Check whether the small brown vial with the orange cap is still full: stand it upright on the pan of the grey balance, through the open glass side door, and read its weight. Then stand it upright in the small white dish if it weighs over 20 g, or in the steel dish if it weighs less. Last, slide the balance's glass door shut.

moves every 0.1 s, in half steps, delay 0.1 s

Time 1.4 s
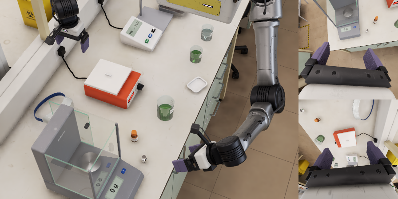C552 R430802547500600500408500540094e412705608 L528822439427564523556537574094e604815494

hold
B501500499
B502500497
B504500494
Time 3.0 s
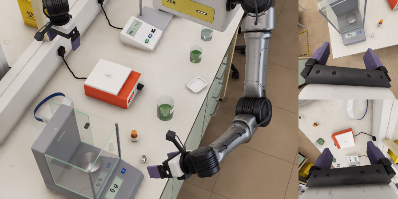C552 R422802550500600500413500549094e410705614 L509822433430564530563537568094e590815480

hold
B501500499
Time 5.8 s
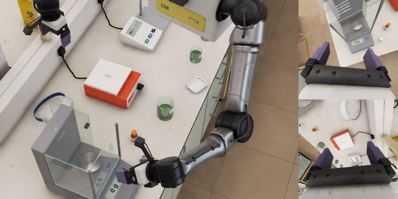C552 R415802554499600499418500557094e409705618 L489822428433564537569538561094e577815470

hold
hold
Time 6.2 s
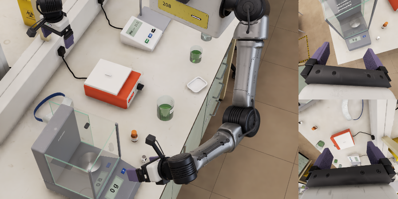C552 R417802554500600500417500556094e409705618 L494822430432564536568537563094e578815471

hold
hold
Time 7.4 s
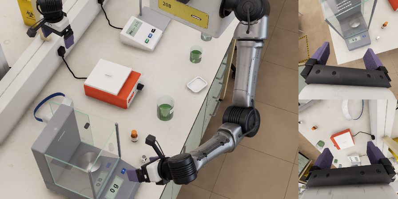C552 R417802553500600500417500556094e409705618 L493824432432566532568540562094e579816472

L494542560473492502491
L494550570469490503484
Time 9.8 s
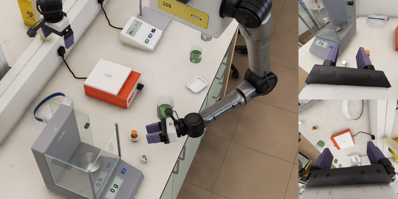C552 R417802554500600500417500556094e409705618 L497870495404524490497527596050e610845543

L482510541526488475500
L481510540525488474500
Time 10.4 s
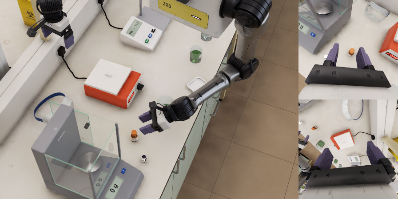C552 R417802554500600500417500556094e409705618 L491873509417555489490504599050e592844566

L488504526512494480500
L491504521508496485500
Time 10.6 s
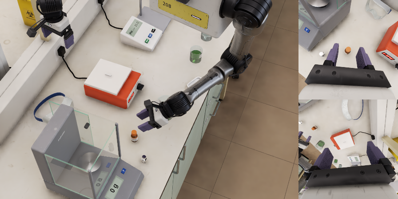C552 R417802554500600500417500556094e409705618 L490874511421561490488501599050e587843571

L493502511505496490500
L498500504502498496500
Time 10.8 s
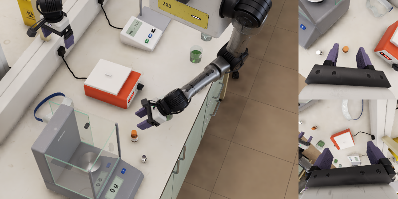C552 R417802554500600500417500556094e409705618 L490874512423563490487500599050e585843573

hold
hold
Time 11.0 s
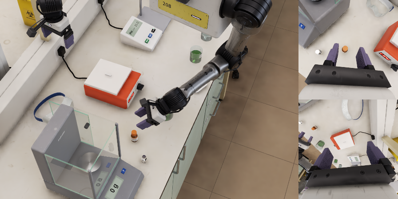C552 R417802554500600500417500556094e409705618 L490874512423563490487500599050e585842573

L493524498500502503500
L486550496e505508475
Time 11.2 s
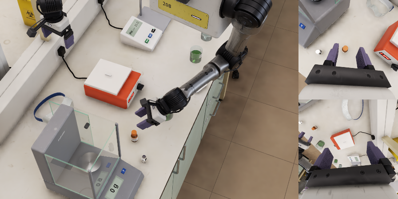C552 R417802554500600500417500556094e409705618 L489877512422562490487500599050e585843573

L482572494500502506500
L479578494500502506500
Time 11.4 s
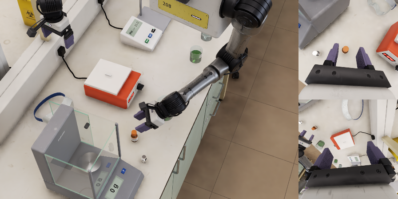C552 R417802554500600500417500556094e409705618 L487883511422561491488500599050e585844569

L481576496500502506500
L483564496498500504500
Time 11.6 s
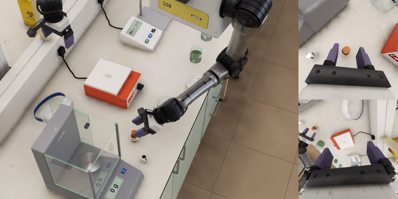C552 R417802554500600500417500556094e409705618 L485891511420560491489500599050e584845565

L489550496498500504500
L490536498
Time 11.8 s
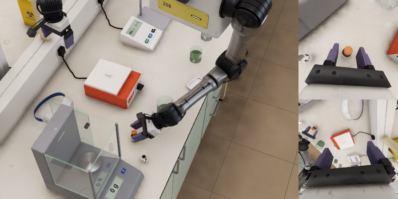C552 R417802554500600500417500556094e409705618 L484897510419558491489500599050e584846562

L496518498
hold
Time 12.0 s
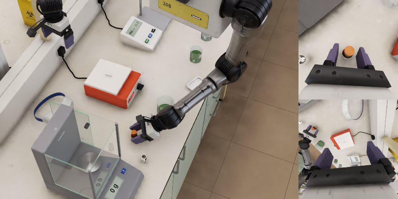C552 R417802554500600500417500556094e409705618 L483899510419558491489500599050e583846560

hold
L500500500500500500472
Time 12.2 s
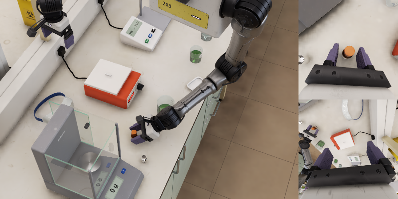C552 R417802554500600500417500556094e409705618 L483899510419558491489500599050e583846560

hold
hold
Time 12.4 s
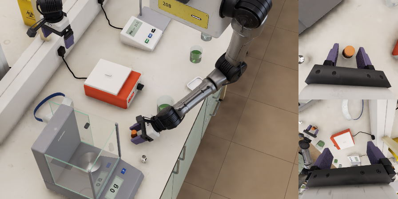C552 R417802554500600500417500556094e409705618 L483899510419558491489500599045e583846560

hold
hold
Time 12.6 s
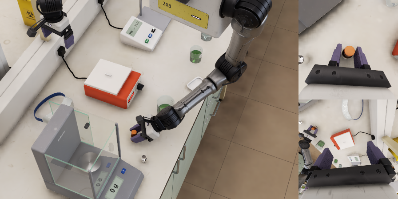C552 R417802554500600500417500556094e409705618 L483899510419558491489500599027e583846560

hold
hold
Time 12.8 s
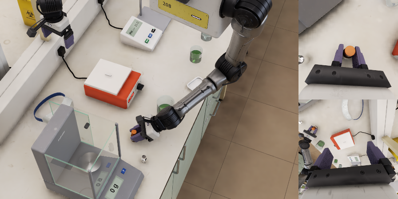C552 R417802554500600500417500556094e409705618 L483899510419558491489500599027e583846560

hold
L497478497500500503500
L492458496498500510500
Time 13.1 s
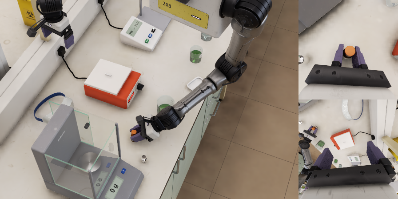C552 R417802554500600500417500556094e409705618 L483896510418557490489500599027e583846561

L484454493494500518500e517504489
L475462489491498526500e523508468
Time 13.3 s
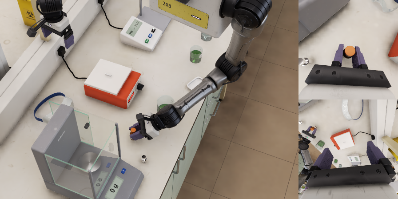C552 R417802554500600500417500556094e409705618 L481892510416553490489501599027e585846560

L470464483490496535500e524508448
L470464483491494536500e527508433
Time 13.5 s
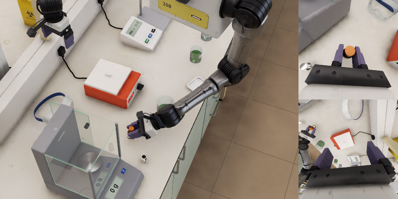C552 R417802554500600500417500556094e409705618 L478889508410542487487504599027e587847555

L476472487495494528500e524506432
L487482490498496520500e519504442
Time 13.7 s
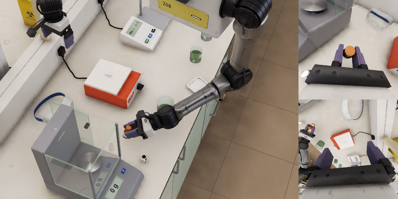C552 R417802554500600500417500556094e409705618 L476886507407532484484504599027e589848548

L488484495500498516500e514500451
L488484495500498516500e508500457
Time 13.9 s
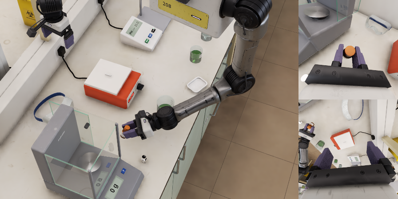C552 R417802554500600500417500556094e409705618 L474884506405526483483503599027e591848543

L488486492502496514500e503500461
L488490489506492513500e487500500
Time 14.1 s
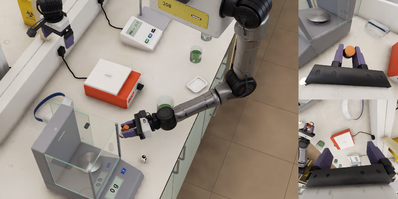C552 R417802554500600500417500556094e409705618 L473883505404521482482502598027e591848539

L487488488513488515500e466500547
L485488492519484513500
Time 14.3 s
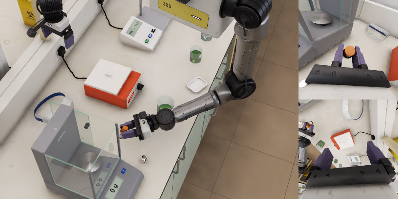C552 R417802554500600500417500556094e409705618 L472881504404517479478497598027e588848543

L489492491522482505500
L494494487523482496500
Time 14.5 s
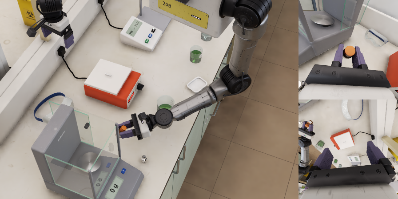C552 R417802554500600500417500556094e409705618 L470881503405517474472489595027e586848545

L497496487523482493500e527496393
L499498490524480488500e520490384
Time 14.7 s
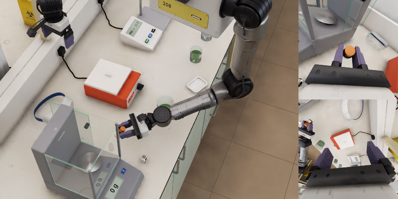C552 R417802554500600500417500556094e409705618 L470880502407521469465482592027e589847534

L501502492524480482500e505486404
L501502492520478478500
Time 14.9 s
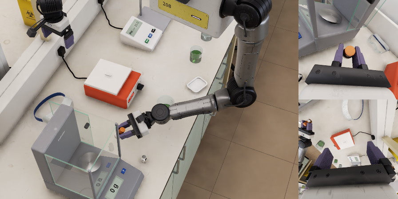C552 R417802554500600500417500556094e409705618 L470880501412532464455475586027e590846524

L498496488519476476500
L495490488513474476500
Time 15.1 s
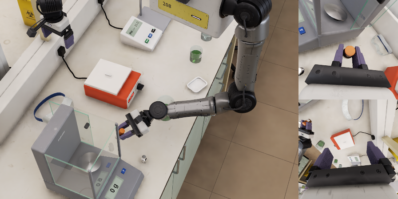C552 R417802554500600500417500556094e409705618 L470880499419542458446475580027e588845519

L493484485508472472500
L491480487501472473500
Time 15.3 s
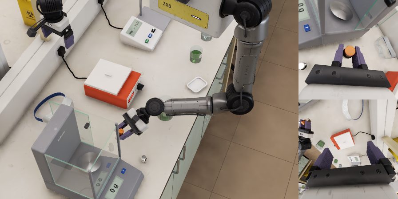C552 R417802554500600500417500556094e409705618 L470878498426548453438478575027e585845519

L490476485498472473500e450500509
L490474482493474477500e448498510
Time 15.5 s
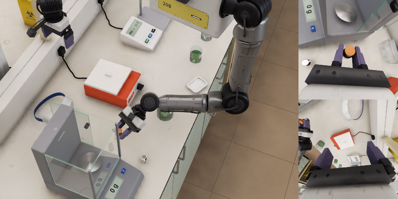C552 R417802554500600500417500556094e409705618 L469876497436554446429484569027e580845520

L489472483490476479500e449498511
L491476487491480484500
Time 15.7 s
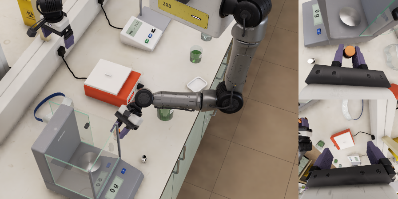C552 R417802554500600500417500556094e409705618 L468873495445557439423492563027e575845521

L491480489493484485500
L495488491495490491500
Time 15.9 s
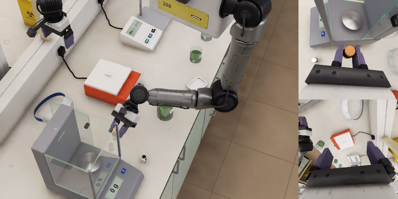C552 R417802554500600500417500556094e409705618 L466871494453558434418499558027e571845522

hold
hold
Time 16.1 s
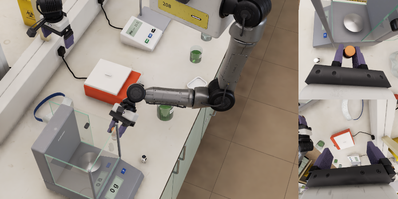C552 R417802554500600500417500556094e409705618 L466871493454558433418500557027e569844522

hold
L486500483
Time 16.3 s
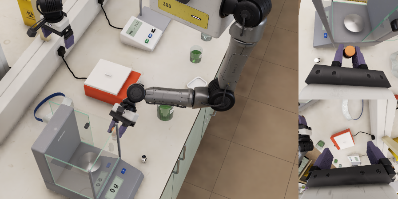C552 R417802554500600500417500556094e409705618 L466871493454558433418500557027e569844522

L470500465
L457500450
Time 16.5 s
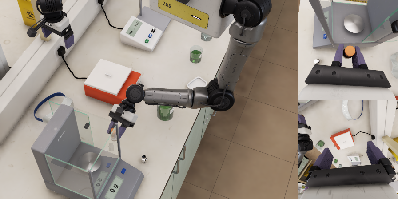C552 R417802554500600500417500556094e409705618 L464871490454558433418500557027e567844521

L455500444e454480468
L454500437e451476463
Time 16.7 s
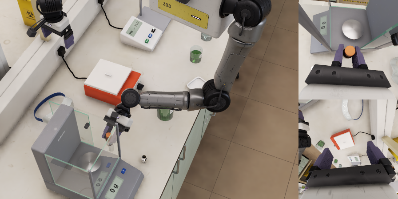C552 R417802554500600500417500556094e409705618 L459871484454558433418500557027e562842518

L454500434e449472465
L457500440e453472469
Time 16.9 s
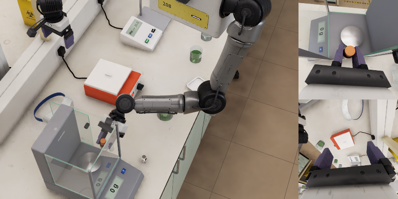C552 R417802554500600500417500556094e409705618 L454871477454558433418500557027e557839514

L462500446e457474474
L468502453e463478479
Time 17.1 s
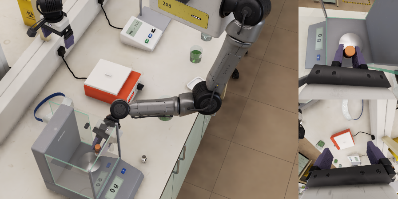C552 R417802554500600500417500556094e409705617 L449871470454558433418500557027e552836512

L475504464
L483510477
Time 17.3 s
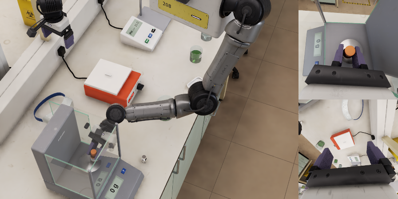C552 R417802554500600500417500556094e409705618 L447871468454558433418500557027e549834510

L491514487500500500519
L498510494
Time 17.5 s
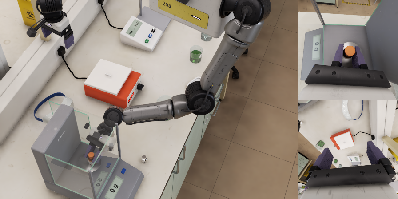C552 R417802554500600500417500556094e409705618 L446873466454558433418500557027e547833510

hold
hold
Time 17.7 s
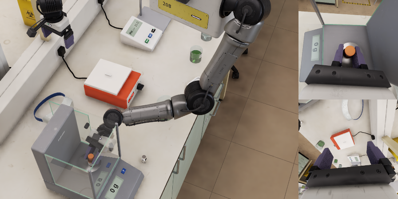C552 R417802554500600500417500556094e409705618 L446873466453558433418500557028e547833510

hold
hold
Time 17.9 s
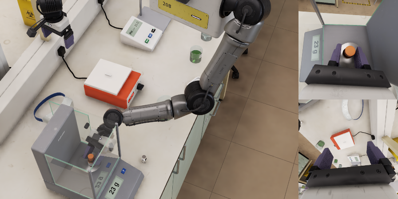C552 R417802554500600500417500556094e409705618 L446873466453558433418500557046e547833510

hold
hold
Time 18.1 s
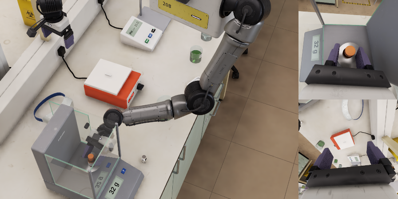C552 R417802554500600500417500556094e409705618 L446873466453558433418500557046e547833510

hold
hold
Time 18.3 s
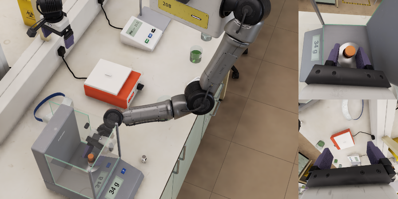C552 R417802554500600500417500556094e409705618 L446873466454558433418500557046e547833510

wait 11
L500500500500500500476
hold
hold
hold
hold
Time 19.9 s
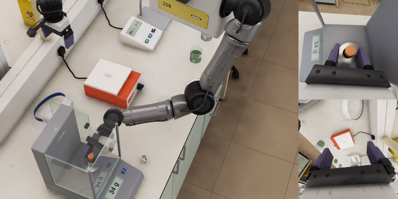C552 R417802554500600500417500556094e409705618 L446873466454558433418500557040e547833510

hold
hold
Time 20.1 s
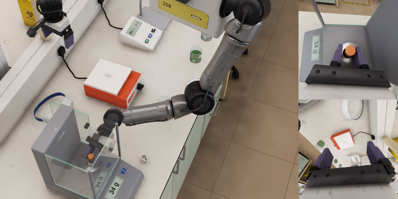C552 R417802554500600500417500556094e409705618 L446873466454558433418500557027e547833510

hold
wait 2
L506490510
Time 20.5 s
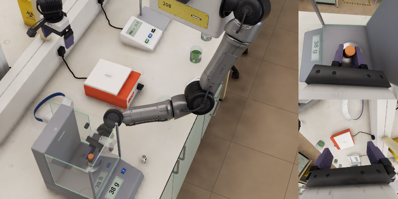C552 R417802554500600500417500556094e409705618 L446873466454558433418500557027e547833510

L517482523
L530486545
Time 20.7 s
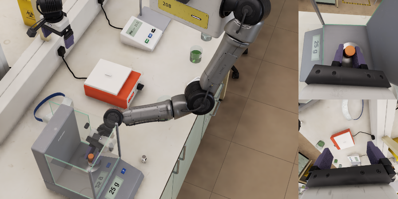C552 R417802554500600500417500556094e409705618 L447872467453558433418500557027e549834510

L543496560e549530524
L552500577e557532530
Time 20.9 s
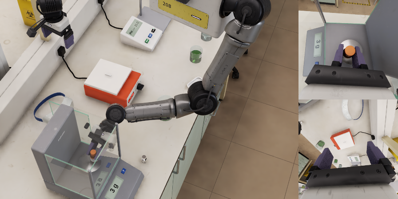C552 R417802554500600500417500556094e409705618 L450871472453558433418500557027e554837513

L557500583e559532539
L556498594500502500500e562530545
